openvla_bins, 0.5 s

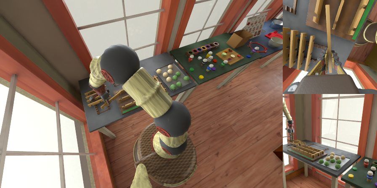R -284 69 889, -1 50 86, 73 60 -34, 9. Base. Camera 1726, 0 -50 -87

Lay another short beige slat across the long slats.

216 97 148 128 95 70 0 128 128 128
